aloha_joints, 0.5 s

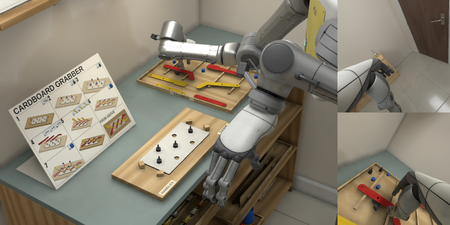R joints 22 21 15 60 -24 -94 101, 506 -638 53, -2 -4 -100, -47 -88 5, 18, tips 15 27 134, 16 75 136, 7 47 80, -11 43 71. L joints 120 137 -101 137 -107 92 -111, 325 507 480, 0 -1 -100, -64 -76 0, 104, tips 9 10 133, 25 -112 135, 6 -113 135, -11 -113 131. Torso joints 912. Base. Camera 345 1254 1159, 10 -81 -58, -99 -10 -4
[2.088, 2.391, -1.771, 2.388, -1.876, 1.599, -1.944, 1.00, 0.009, 0.010, 0.133, 0.025, -0.112, 0.135, 0.006, -0.113, 0.135, -0.011, -0.113, 0.131, 0.376, 0.369, 0.269, 1.040, -0.425, -1.634, 1.757, 0.17, 0.015, 0.027, 0.134, 0.016, 0.075, 0.136, 0.007, 0.047, 0.080, -0.011, 0.043, 0.071, 0.912, 0.000, 0.000, 0.000]

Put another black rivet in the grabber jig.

[2.088, 2.391, -1.771, 2.388, -1.876, 1.599, -1.944, 1.00, 0.009, 0.010, 0.133, 0.025, -0.112, 0.135, 0.006, -0.113, 0.135, -0.011, -0.113, 0.131, 0.393, 0.369, 0.256, 0.936, -0.422, -1.558, 1.805, 0.17, 0.015, 0.028, 0.134, 0.016, 0.075, 0.136, 0.007, 0.047, 0.080, -0.011, 0.043, 0.071, 0.912, 0.000, 0.000, 0.000]
